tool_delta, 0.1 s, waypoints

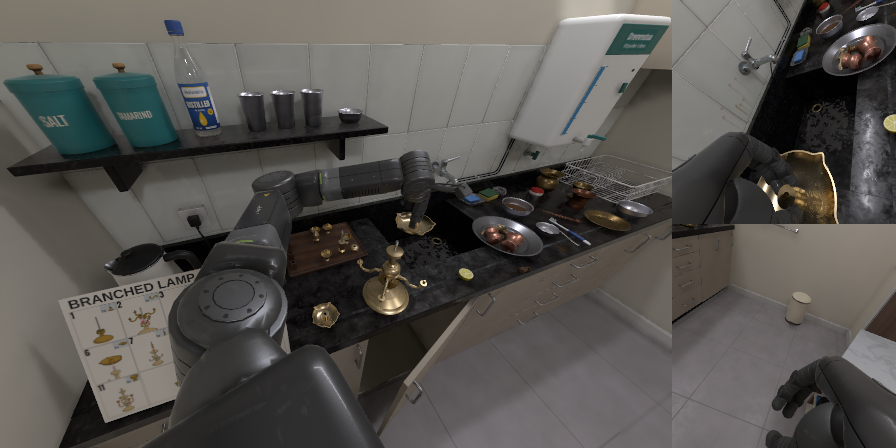R 486 446 -643, -10 94 32, 96 0 29, 19, tips 15 30 124, 23 64 125, 7 64 125, -10 40 66, -22 39 59. L 232 402 530, -1 100 1, -49 1 -87, 15, tips 15 -31 124, 24 -62 126, 6 -62 125, -10 -42 56, -22 -42 51. Base. Head 57 38. Camera 668, 0 62 79, 100 0 0

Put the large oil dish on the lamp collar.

R500499500500500499500t499500500i500499500m500500499r500500500l500499499 L454544479499501521485t503475490i497514495m500512494r499500501l500500500 B499500499 E498500
